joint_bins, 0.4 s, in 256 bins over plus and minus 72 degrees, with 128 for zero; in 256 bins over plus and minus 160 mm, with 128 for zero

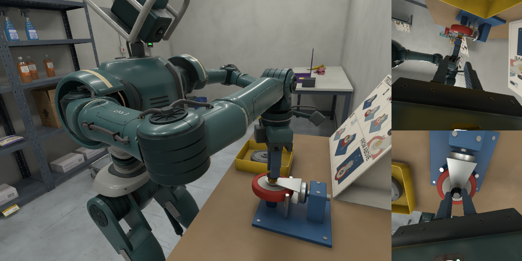R joints 91 23 -84 101 -89 95 -125, 428 -46 115, 0 0 -100, 38 -92 0, 22. L joints 56 80 -67 118 -21 45 -85, 389 168 165, 13 -97 -23, 99 14 -3, 34. Torso joints 372. Base. Camera 500 -570 419, -44 83 -35, 89 44 -7

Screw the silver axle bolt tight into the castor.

128 128 128 128 128 127 94 0 128 128 128 128 128 128 127 78 130 128 128 128
